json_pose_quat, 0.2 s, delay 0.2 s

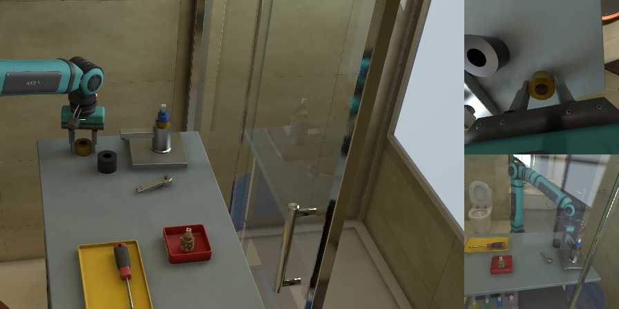R 394 400 866, 0 0 -100, -100 -9 0, 45. Base. Camera 644 -1308 2104, 7 81 -58, 99 -2 11
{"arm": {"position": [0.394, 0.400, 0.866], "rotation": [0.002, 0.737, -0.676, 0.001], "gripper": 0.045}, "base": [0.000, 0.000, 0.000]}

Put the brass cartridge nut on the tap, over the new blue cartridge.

{"arm": {"position": [0.409, 0.401, 0.924], "rotation": [0.001, 0.773, -0.634, -0.001], "gripper": 0.035}}
